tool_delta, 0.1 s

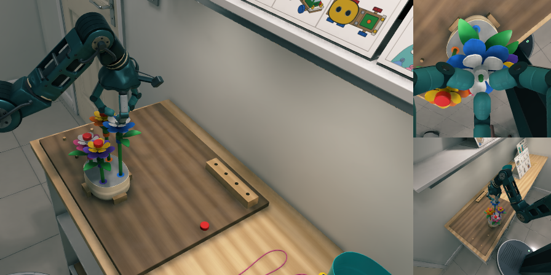R -183 563 802, -9 99 -6, -61 -10 -79, 18, tips 0 -18 136, 15 9 136, -15 9 136. Base. Camera 1634, 4 61 80, 100 -7 0

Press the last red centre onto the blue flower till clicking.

R501501488500500500501t500500500i501501500m499501500 B500500500
